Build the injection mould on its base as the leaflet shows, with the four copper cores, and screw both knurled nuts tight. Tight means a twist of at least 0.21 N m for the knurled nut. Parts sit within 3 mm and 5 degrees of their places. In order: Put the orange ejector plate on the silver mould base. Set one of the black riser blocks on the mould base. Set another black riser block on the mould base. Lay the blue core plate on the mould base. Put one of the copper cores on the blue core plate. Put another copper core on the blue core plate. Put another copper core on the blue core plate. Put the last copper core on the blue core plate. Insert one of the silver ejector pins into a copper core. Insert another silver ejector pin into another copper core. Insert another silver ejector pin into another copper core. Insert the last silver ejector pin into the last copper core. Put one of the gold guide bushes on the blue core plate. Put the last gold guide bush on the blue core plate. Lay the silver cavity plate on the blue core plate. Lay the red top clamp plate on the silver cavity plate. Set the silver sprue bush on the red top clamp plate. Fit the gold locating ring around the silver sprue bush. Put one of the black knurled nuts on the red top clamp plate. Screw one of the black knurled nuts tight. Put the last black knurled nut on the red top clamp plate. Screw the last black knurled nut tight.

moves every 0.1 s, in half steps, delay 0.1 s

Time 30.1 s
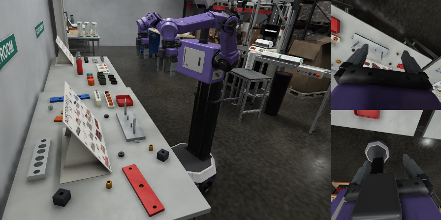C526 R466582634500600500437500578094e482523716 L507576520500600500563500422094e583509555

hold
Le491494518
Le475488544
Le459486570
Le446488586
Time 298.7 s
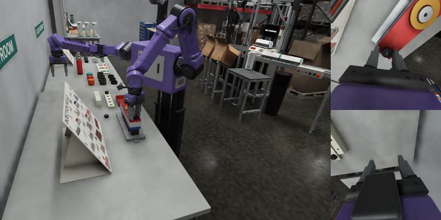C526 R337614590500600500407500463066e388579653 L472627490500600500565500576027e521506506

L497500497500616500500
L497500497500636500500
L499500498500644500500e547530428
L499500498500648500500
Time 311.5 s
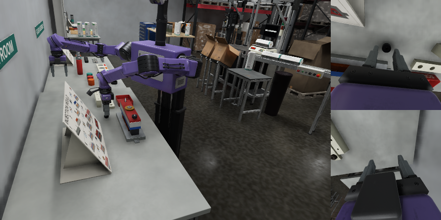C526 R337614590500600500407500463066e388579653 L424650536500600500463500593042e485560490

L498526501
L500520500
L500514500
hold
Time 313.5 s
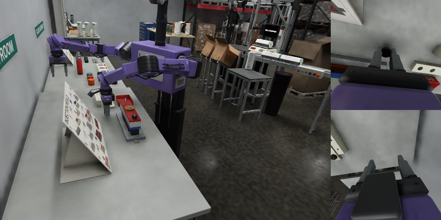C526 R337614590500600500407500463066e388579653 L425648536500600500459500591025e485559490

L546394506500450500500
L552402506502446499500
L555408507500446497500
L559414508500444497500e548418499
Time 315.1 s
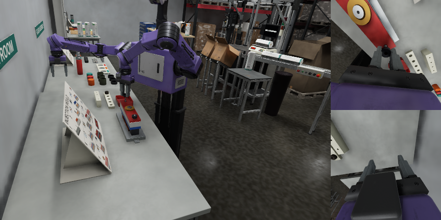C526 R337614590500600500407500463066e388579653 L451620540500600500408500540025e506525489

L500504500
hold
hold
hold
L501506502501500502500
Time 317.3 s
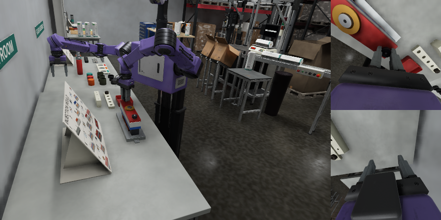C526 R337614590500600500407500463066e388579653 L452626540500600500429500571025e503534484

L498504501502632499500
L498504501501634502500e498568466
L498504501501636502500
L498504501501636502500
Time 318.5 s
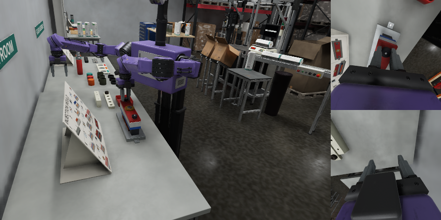C526 R337614590500600500407500463066e388579653 L452626540501600499587499549025e502557475

hold
hold
hold
L500502503500486500514
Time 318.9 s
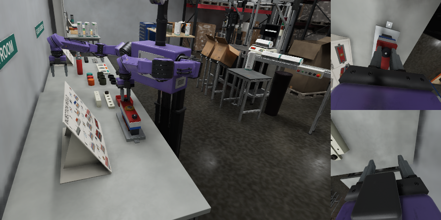C526 R337614590500600500407500463066e388579653 L452626540501600499590499543025e502557475

L500500503500468500512
L500500503500448500500e500484503
L501498502500432500500
L501498502501410502500
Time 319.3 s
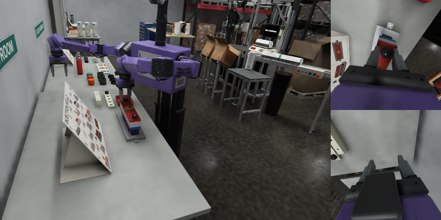C526 R337614590500600500407500463066e388579653 L451626540501600499582499557037e502555475

L502498499500388500500
L500500500500370500500e503444516
L500500500500362500500
L500500500500358500500
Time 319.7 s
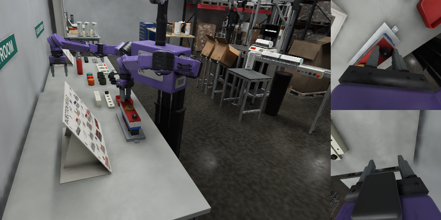C526 R337614590500600500407500463066e388579653 L452626540501600500546499589037e502549477

L500500500500358500500e503438526
L500498500500358500500
L500498500500358500500e504440533
L499498498500358500500
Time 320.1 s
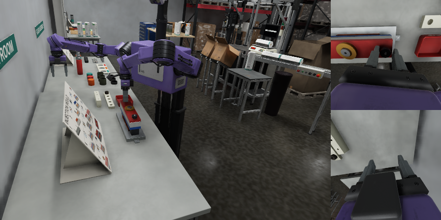C526 R337614590500600500407500463066e388579653 L452626540501600501465499594037e503537482

L500500500500358500500
L500500500500358500500e504436549
L500500500500358500500
L500500500500358500500
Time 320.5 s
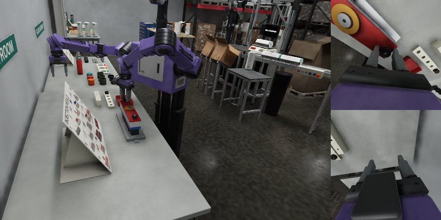C526 R337614590500600500407500463066e388579653 L452626540500600501415499553037e503530487

L499498498500358500500e504438564
L499500498500356500500
L500500497500356500500
L502500499500358500500e504448577
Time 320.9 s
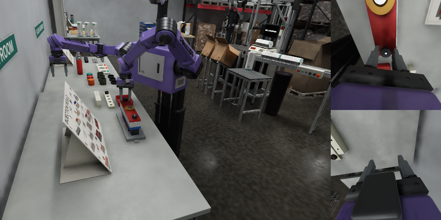C526 R337614590500600500407500463066e388579653 L451626540499600501404499472037e504518500

L502498499500362500500
L500498500500376500500
L500500500500398500500
L499500498500432500500
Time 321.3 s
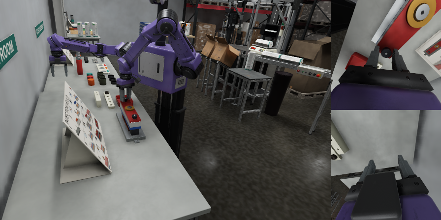C526 R337614590500600500407500463066e388579653 L452626540499600500446499416037e504511511

hold
hold
hold
hold
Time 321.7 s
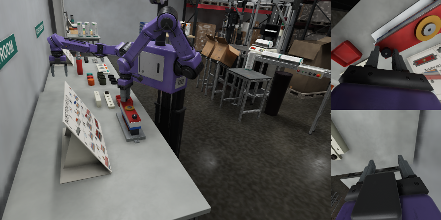C526 R337614590500600500407500463066e388579653 L451626540499600500466499406037e504510514

hold
L501500502500524500463
L501500502500552500500e498516463
L501500502500590500500
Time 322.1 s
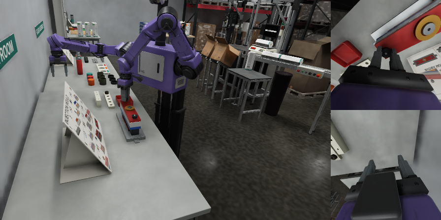C526 R337614590500600500407500463066e388579653 L451626540499600500462499408025e504511514

L501500502500618500500
L501500502500638500500
L501500502500646500500
L501500502500650500500e495562416
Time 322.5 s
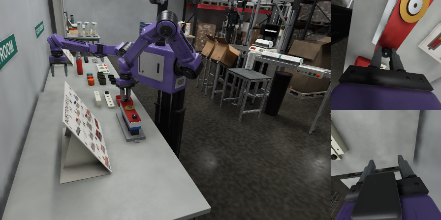C526 R337614590500600500407500463066e388579653 L451626540499600500417499445025e504515505

L501500502500650500500
L501500502500650500500
L501500502500652500500e497574430
L500500500500652500500
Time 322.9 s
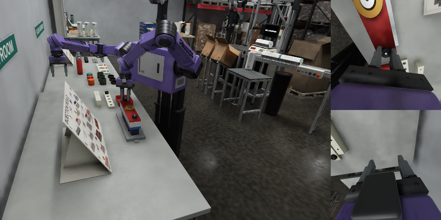C526 R337614590500600500407500463066e388579653 L452626540499600500402499520025e503524493

L500500500502652499500
L500500500502650499500
L500500500502650499500e497574456
L498500501502650499500
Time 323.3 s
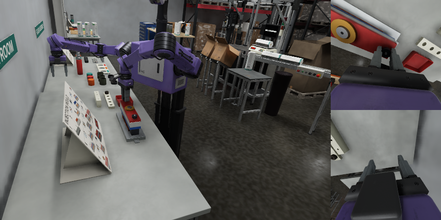C526 R337614590500600500407500463066e388579653 L452626540500600500454500589025e503537482

L498500501503650500500
L500500503503650500500e499576467
L500500503503650500500
L500500503503650500500
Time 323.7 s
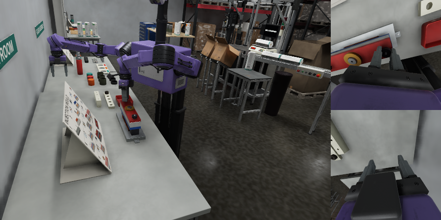C526 R337614590500600500407500463066e388579653 L452626540501600500521500598025e502545479

L500500503503648500500e501570479
L500500503502632499500
L500500503502608499500
L500500503502572499500
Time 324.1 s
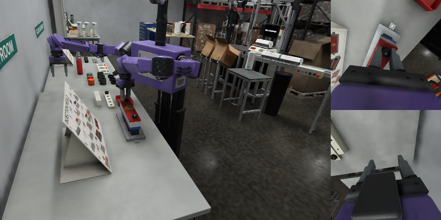C526 R337614590500600500407500463066e388579653 L452626540501600499582500557025e502555475

hold
hold
hold
hold
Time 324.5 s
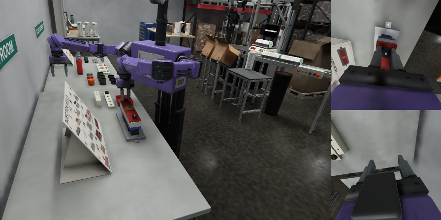C526 R337614590500600500407500463066e388579653 L452626540501600499593500536025e502559475

hold
L500500503502476499514
L500500503502448499512e501486502
L500500503500412500500
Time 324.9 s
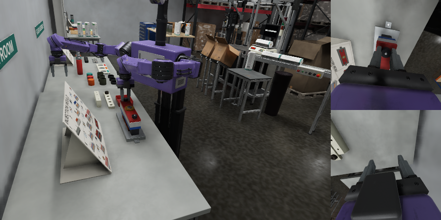C526 R337614590500600500407500463066e388579653 L451626540501600500590499543037e502558475

L501500502500384500500
L503500500500366500500e501444514
L503500500500356500500
L501500502500354500500
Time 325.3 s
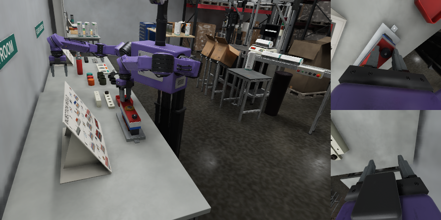C526 R337614590500600500407500463066e388579653 L452626540501600500546499589037e502550477

L500500500500352500500e504436523
L500498500500352500500
L500498500500352500500
L500498500500352500500e504434536
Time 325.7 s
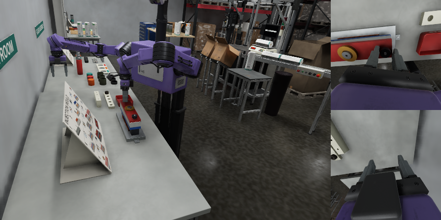C526 R337614590500600500407500463066e388579653 L452626540501600501471499596037e502540481

L499500498500352500500
L500500500500352500500
L499500498500352500500e502434550
L499498498500352500500
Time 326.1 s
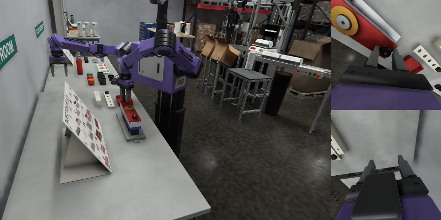C526 R337614590500600500407500463066e388579653 L452626540500600501412499548037e503530488

L500498500500352500500
L500498500500354500500e504438567
L500500500500354500500
L500500500500352500500
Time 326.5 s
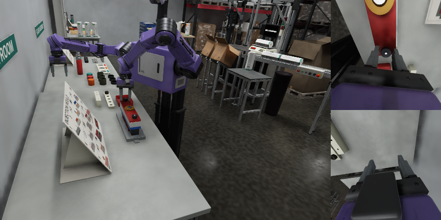C526 R337614590500600500407500463066e388579653 L451626540499600501404499473037e503520498

L500500497500356500500e504450580
L500500497500372500500
L500500497500394500500
L500500500500430500500
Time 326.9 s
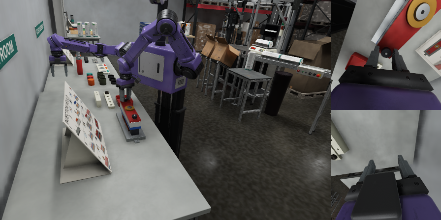C526 R337614590500600500407500463066e388579653 L452626540499600500445499417037e504513509

hold
L500498500
hold
hold
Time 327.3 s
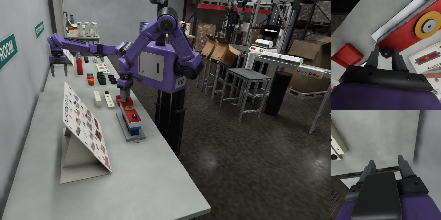C526 R337614590500600500407500463066e388579653 L451626540499600500459499409037e504511512

hold
L500500500500524500463
L500500500500550500500
L500500500500586500500e495528444
L501500502500614500500
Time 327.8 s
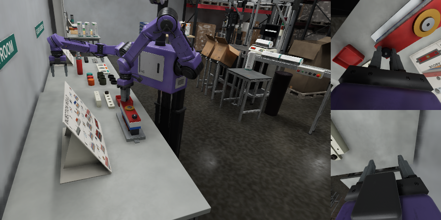C526 R337614590500600500407500463066e388579653 L451626540499600500447499415025e504513509

L501500502500634500500
L501500502500642500500
L501500502500646500500e498564419
L501500502500646500500
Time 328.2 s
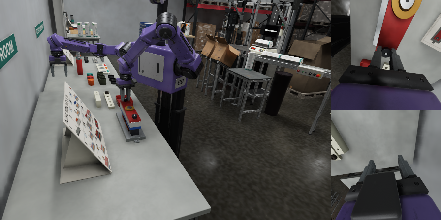C526 R337614590500600500407500463066e388579653 L451626540499600500406499467025e503520497

L501500502500648500500
L501500502500648500500
L500500500500648500500e497572440
L500500500502646499500
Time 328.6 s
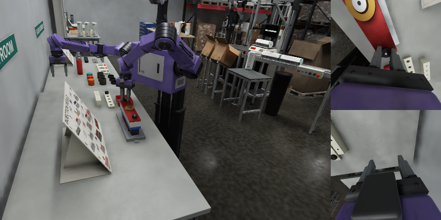C526 R337614589500600500407500463066e388579653 L452626540499600500406499533025e503528489

L500500500502646499500
L500500500502646499500e498572457
L498502501501646502500
L498502501503646500500
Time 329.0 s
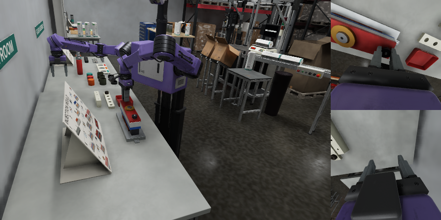C526 R337614590500600500407500463066e388579653 L452626540501600500464500593025e502541480

L500502503503646500500e499572470
L500502503502648499500
L500502503502648499500e500572474
L500502503502644499500
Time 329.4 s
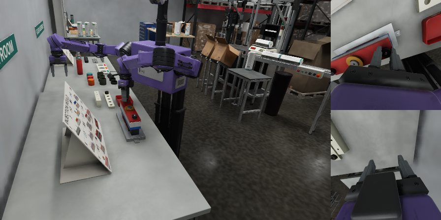C526 R337614589500600500407500463066e388579653 L452626540501600500540500592025e502550477

L500502503502628499500
L500502503502604499500e500548490
L500502503502570499500
hold
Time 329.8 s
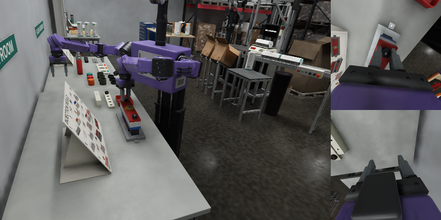C526 R337614590500600500407500463066e388579653 L452626540501600499587500549025e502558475

hold
hold
hold
hold
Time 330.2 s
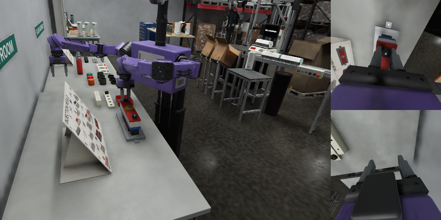C526 R337614590500600500407500463066e388579653 L452626540501600499592500538025e502559475

L500500500500500500500
hold
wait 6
L500500500500496500514
L501500502502476499512
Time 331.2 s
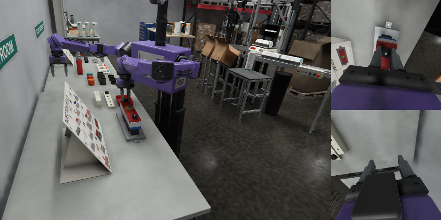C526 R337614590500600500407500463066e388579653 L452626540501600499593500538027e502559475

L500500503502450499500
L501500502500414500500e501464507
L501500502500386500500
L501500502500366500500
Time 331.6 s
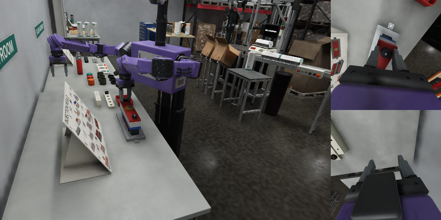C526 R337614590500600500407500463066e388579653 L452626540501600500573499568037e502555476

L501500502500356500500e501440517
L500500500500354500500
L500500500500352500500
L500500500500352500500e503436529
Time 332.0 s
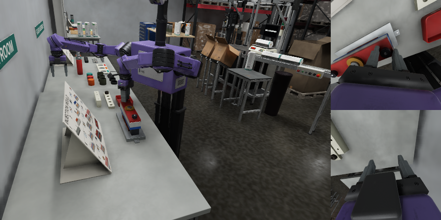C526 R337614590500600500407500463066e388579653 L452627540501600501507499600037e502545479

L500498500500352500500
L500498500500352500500
L499498498500352500500e503434541
L500500500500352500500
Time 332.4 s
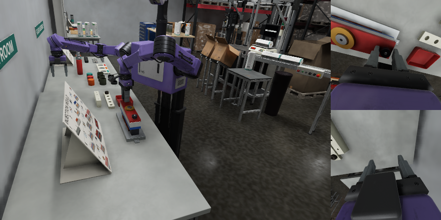C526 R337614590500600500407500463066e388579653 L452626540500600501442499582037e503537482

L500500500500352500500
L500500500500352500500e502434558
L500500500500352500500
L499498498500352500500e502440566
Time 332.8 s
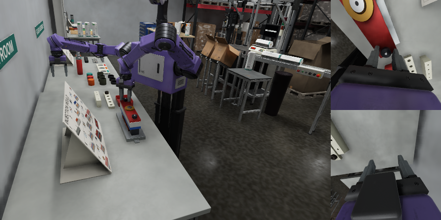C526 R337614590500600500407500463066e388579653 L452626540499600501402499518037e503527490

L499498498500352500500
L500500497500354500500
L502500499500356500500
L500500500500372500500
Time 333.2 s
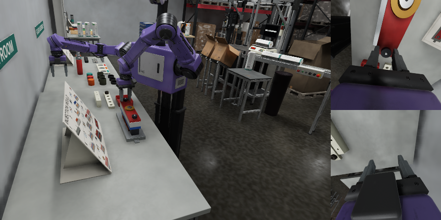C526 R337614590500600500407500463066e388579653 L452627540499600500423499436037e503515504

L500498500500394500500e503470560
L499500498500430500500
hold
hold
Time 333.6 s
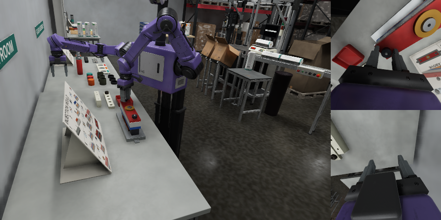C526 R337614590500600500407500463066e388579653 L451626540499600500458499409037e504512511

hold
hold
hold
L501498502500524500463
L502500499500550500500
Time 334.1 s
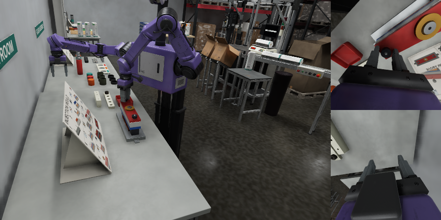C526 R337614590500600500407500463066e388579653 L451626540499600500460499408037e504512512

L502500499500586500500
L501500502500614500500
L501500502500634500500e496548420
L501500502500642500500
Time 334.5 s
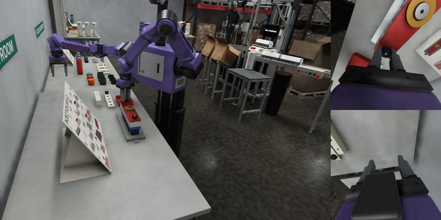C526 R337614590500600500407500463066e388579653 L451626540499600500420499439025e503516504

L501500502500646500500
L501500502500646500500e497566422
L500500500500646500500
L500500500500646500500
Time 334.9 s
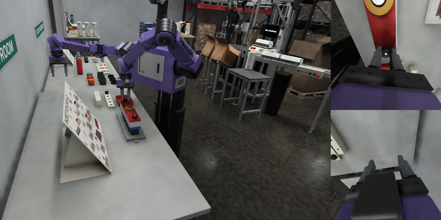C526 R337614590500600500407500463066e388579653 L452626540499600500401499512025e503525492

L500500500502648499500
L500500500502648499500e499572446
L500500500502646499500
L500500500501646502500
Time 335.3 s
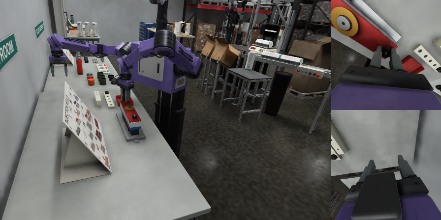C526 R337614590500600500407500463066e388579653 L452627540501600501437500578025e503535484

L498500501501646502500e498570463
L498500501501646502500
L498500501503646500500e499574467
L498500501503646500500
